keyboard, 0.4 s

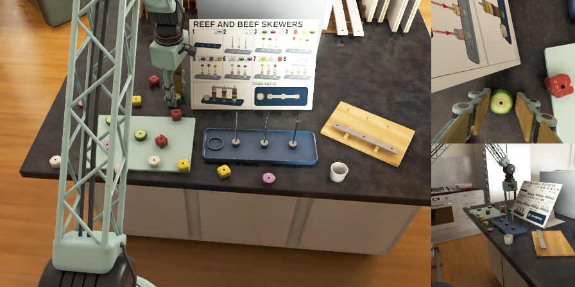R -148 991 1068, 0 100 0, -36 0 -93, 48. Camera 1018, -1 76 65, 100 1 0

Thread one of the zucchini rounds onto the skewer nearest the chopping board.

> x12
